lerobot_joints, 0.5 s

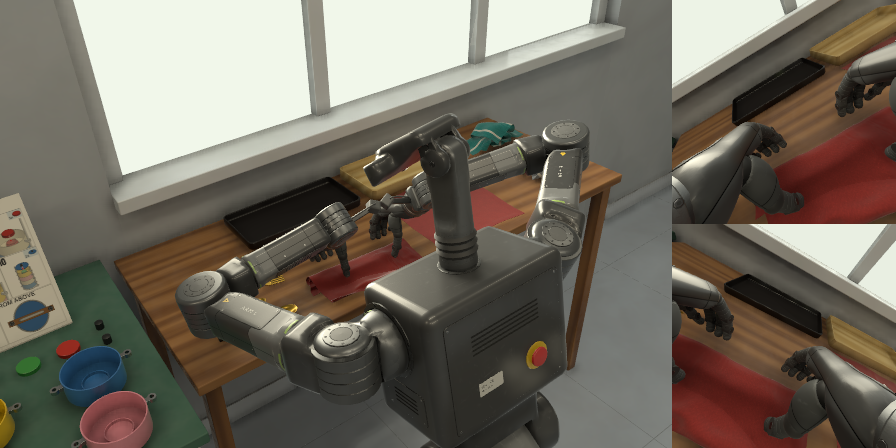R joints 121 58 -112 128 -125 61 -90, 500 -177 42, 4 20 -98, 100 -8 2, 70, tips 15 4 124, 21 89 126, 4 89 125, -13 90 121, -27 88 109. L joints 94 20 -82 111 46 -85 89, 510 -43 42, 1 -20 -98, -100 6 -3, 70, tips 15 -5 125, 21 -90 126, 4 -90 125, -13 -90 122, -27 -88 110. Torso joints 148. Base. Camera -510 584 937, 71 -44 -55, -56 -83 -6
{"right_j1.pos": 120.9, "right_j2.pos": 57.6, "right_j3.pos": -112.3, "right_j4.pos": 128.1, "right_j5.pos": -125.0, "right_j6.pos": 61.3, "right_j7.pos": -89.8, "right_grip.pos": 73, "right_thumb_x.pos": 14.6, "right_thumb_y.pos": 4.4, "right_thumb_z.pos": 124.4, "right_index_x.pos": 21.0, "right_index_y.pos": 89.1, "right_index_z.pos": 125.6, "right_middle_x.pos": 4.4, "right_middle_y.pos": 89.2, "right_middle_z.pos": 125.5, "right_ring_x.pos": -12.6, "right_ring_y.pos": 89.9, "right_ring_z.pos": 121.4, "right_little_x.pos": -26.8, "right_little_y.pos": 88.4, "right_little_z.pos": 109.3, "left_j1.pos": 94.0, "left_j2.pos": 20.3, "left_j3.pos": -81.8, "left_j4.pos": 111.4, "left_j5.pos": 46.3, "left_j6.pos": -84.7, "left_j7.pos": 89.4, "left_grip.pos": 73, "left_thumb_x.pos": 14.6, "left_thumb_y.pos": -4.6, "left_thumb_z.pos": 124.6, "left_index_x.pos": 21.2, "left_index_y.pos": -89.5, "left_index_z.pos": 125.7, "left_middle_x.pos": 3.9, "left_middle_y.pos": -89.7, "left_middle_z.pos": 125.2, "left_ring_x.pos": -12.5, "left_ring_y.pos": -89.8, "left_ring_z.pos": 121.6, "left_little_x.pos": -27.2, "left_little_y.pos": -87.8, "left_little_z.pos": 109.6, "t1.pos": 147.9, "forward.pos": 0.0, "left.pos": 0.0, "turn_left.pos": 0.0}

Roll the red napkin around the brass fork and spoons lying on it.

{"right_j1.pos": 119.4, "right_j2.pos": 57.5, "right_j3.pos": -112.7, "right_j4.pos": 128.1, "right_j5.pos": -127.5, "right_j6.pos": 60.7, "right_j7.pos": -89.2, "right_grip.pos": 66, "right_thumb_x.pos": 14.9, "right_thumb_y.pos": 11.1, "right_thumb_z.pos": 124.4, "right_index_x.pos": 21.0, "right_index_y.pos": 86.7, "right_index_z.pos": 125.6, "right_middle_x.pos": 4.4, "right_middle_y.pos": 86.8, "right_middle_z.pos": 125.5, "right_ring_x.pos": -12.6, "right_ring_y.pos": 87.4, "right_ring_z.pos": 121.4, "right_little_x.pos": -27.4, "right_little_y.pos": 90.0, "right_little_z.pos": 108.8, "left_j1.pos": 93.1, "left_j2.pos": 20.3, "left_j3.pos": -82.4, "left_j4.pos": 111.2, "left_j5.pos": 45.0, "left_j6.pos": -83.9, "left_j7.pos": 89.3, "left_grip.pos": 67, "left_thumb_x.pos": 14.8, "left_thumb_y.pos": -10.2, "left_thumb_z.pos": 124.6, "left_index_x.pos": 21.2, "left_index_y.pos": -86.7, "left_index_z.pos": 125.6, "left_middle_x.pos": 3.9, "left_middle_y.pos": -86.9, "left_middle_z.pos": 125.2, "left_ring_x.pos": -12.5, "left_ring_y.pos": -87.3, "left_ring_z.pos": 121.6, "left_little_x.pos": -27.1, "left_little_y.pos": -90.0, "left_little_z.pos": 108.5, "t1.pos": 147.9, "forward.pos": 0.2, "left.pos": 0.1, "turn_left.pos": 0.0}
